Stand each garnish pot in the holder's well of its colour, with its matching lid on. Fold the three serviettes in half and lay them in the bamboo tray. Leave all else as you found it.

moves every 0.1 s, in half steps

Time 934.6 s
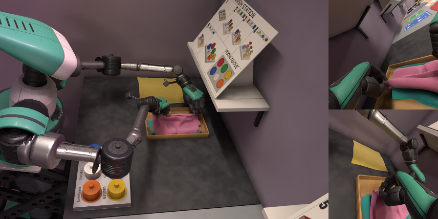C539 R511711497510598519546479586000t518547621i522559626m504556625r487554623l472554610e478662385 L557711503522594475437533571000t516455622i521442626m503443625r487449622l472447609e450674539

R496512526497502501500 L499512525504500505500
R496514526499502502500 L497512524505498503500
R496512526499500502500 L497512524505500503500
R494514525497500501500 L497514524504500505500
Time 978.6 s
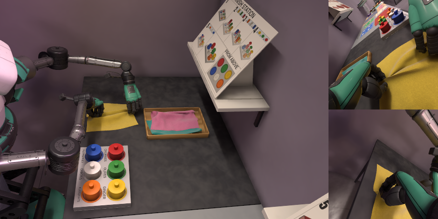C539 R432724499501600503513497599000t515549620i520556625m504553624r487551622l472554610e436670389 L475724513501600498463502593001t516458621i521442624m504441624r487443622l473441609e386670538

Lt501490497i500511497m500504499r500503500l500503500
Lt501489496m500504499
Lr500502500l500502500
Lt501488496i499512496m500504499r500502500l500502500
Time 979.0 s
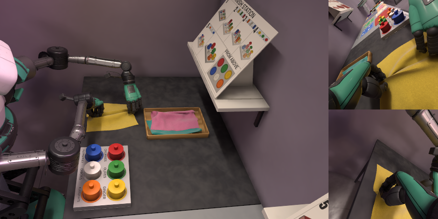C539 R432724499500600503513497599000t515549620i520556625m504553624r487551622l472554610e436670389 L475724513501600498463502593000t516458621i521443625m504442624r487446622l472444609e386670538

hold
Lt501488495m501505498
R500504500 L500506500t501487494i499513495r500502500l500502500
R500502500 L503504499
R500496500 L501498498
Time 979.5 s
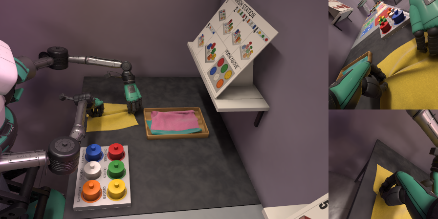C539 R432724499500600502513498599000t515549620i521556625m504553624r487551622l472554610e436669389 L476724513501600498463502593000t516458622i521443626m505443624r487449622l472447609e386670538

R500492500 L502494497t501487495
R500486500 L501488494
R500482500 L501482491
R500480500t500490504i500501501m500502502r500498500l500498500 L499478490
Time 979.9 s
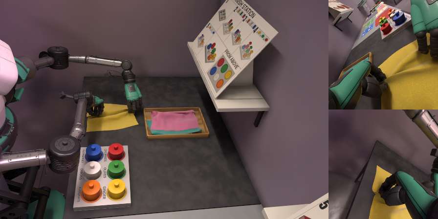C539 R432721499500600502513498599000t515549620i521556625m504553624r487551622l472553610e436668389 L476721511500600498463502593000t516458622i521443626m505443624r487449622l472447609e387669538

R500480500t500494504i500497501m500498502r500496500l500495500 L501478491
R500486500 L501486494
Ri500494500m500496500r500501500l501501499
Rt501505498i500495498m500497498r500503500
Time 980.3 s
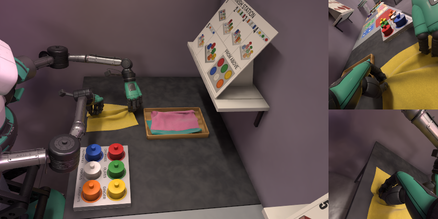C539 R432719499500600502513498599000t515542624i521554626m504551626r487549622l473550609e437667389 L476719510500600498463502593000t516458622i521443626m505443624r487449622l472447609e387669538

Rt502514494i500491496m500495497
Rt502514495m500496498
Rt501504499i500497499m500498500
Rt501502500m500499500r500501500l499501501
Rt500494501i500504501m500507501r500508501l498508502
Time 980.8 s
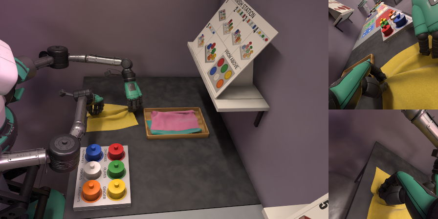C539 R432719499500600502513498599000t515543624i522553626m504551626r487551622l472553609e437667389 L476719510500600498463502593000t516458622i521443626m505443624r487449622l472447609e387669538

Rt500482501i500514501m500515500r500518501l498515502
Rt500474501i500519501m500527502r500520500l500523500
Rt500478500i499518499m500518499r501513499
Ri499512499m500511499r500510499l502510499
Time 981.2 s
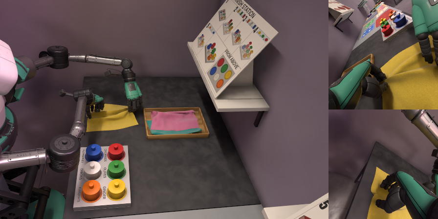C539 R432719499500600502513498599039t515519625i521573626m504575626r488571622l472576610e437667389 L476719510500600498463502593000t516458622i521443626m505443624r487449622l472447609e387669538

Rr500507499l501505499
Rm500502500r500505500
hold
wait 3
R503506499497500501500t500498500i500502500m500503500r500502500l500502500
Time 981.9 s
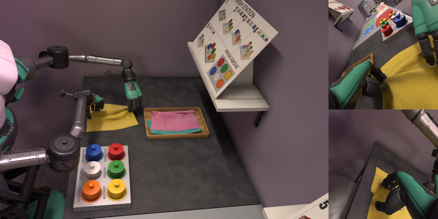C539 R432719499500600502513498599045t515516625i521577626m504577625r488577622l472580609e437667389 L476719510500600498463502593000t516458622i521443626m505443624r487449622l472447609e387669538

R506512501t500497500i500503500r500503500l500503500 L500498500
R503518502m500503500r500503500
R500520500
R500520500
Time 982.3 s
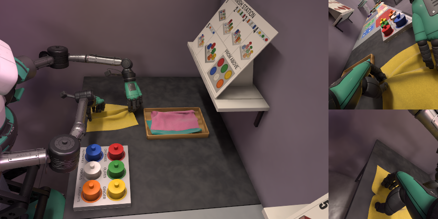C539 R432722499500600501512499599051t515514625i521580626m504580625r488580622l472582609e436668390 L476719510500600498463502593000t516458622i521443626m505443624r487449622l472447609e387669538

R501516498
R500510500
hold
hold
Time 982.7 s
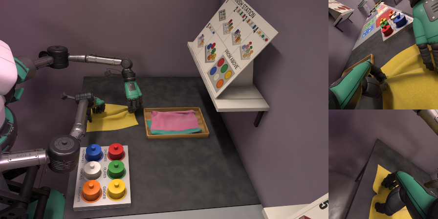C539 R433724499500600501513499599051t514513624i521580626m504580625r488581622l472582609e436669391 L476719510500600498463502593000t516458622i521443626m505443624r487449622l472447609e387669538

Rt501500500
L500500500
hold
hold
Rt501500500
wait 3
Rt502500501
hold
Rt501501501r500498500l500498500
R499508497t501508499i500496499m500498499r500494500l500494500
R499508494t501515498i500492499m500496499
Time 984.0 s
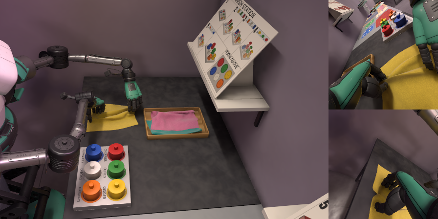C539 R433724499500600500513500599050t515514625i521579625m504580625r488578622l472580609e436669391 L476719510500600498463502593000t516458622i521443626m505443624r487449622l472447609e387669538

R500508493t502523496i500488499m500494499
Rt502522496i500490499m500494500r500497500l500497500
R499506497t502520496i500492499m500493500r500495500l500495500
R500506496i500493499m500493500r500493500l500493500
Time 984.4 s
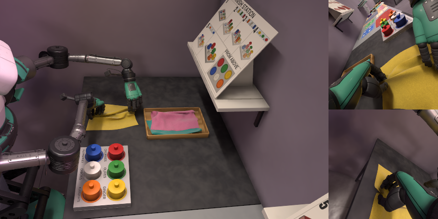C539 R432724498500600501512499599019t516536621i521566624m504574625r488573622l472574609e436669390 L476719510500600498463502593000t516458622i522443626m505443624r487449622l472447609e387669538

R500506493t500501501i500496500r500492500l500493500
R499506490t499496502m500494500r500493500l500494500
Rt499494503i500501501r500495500l500496500
R500506493t499495502m500494500r500496500l501497500
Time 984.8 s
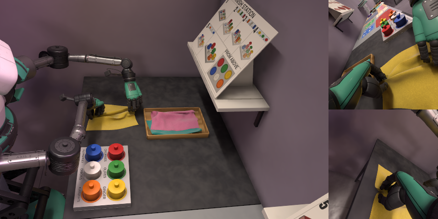C539 R432724497501600502512498599016t516536622i521563624m504572625r488565622l472567609e437669389 L476719510500600498463502593000t516458622i522443626m505443624r487449622l472447609e387669538

R500506493t499496501l501497500
R499508490t500499500i500499500m500493499r500497500
R499508490t500505498i500496499m500492498l500498500
R499508490m500492499
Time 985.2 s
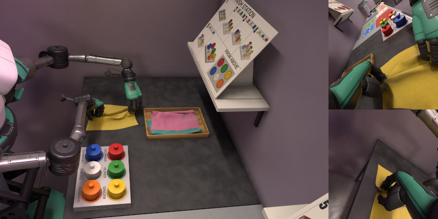C539 R432724497501600502512498599017t516534623i521562624m504570625r488561622l473564609e437669388 L476719510500600498463502593000t516458622i521443626m505443624r487449622l472447609e387669538

hold
R500506496t500501500
Rt500499501
Rt500498501i500501500r500499500l500499500
Rt500499501
Rt501506498i500497499m501493498
R500506496t501512495i500493498m501492498
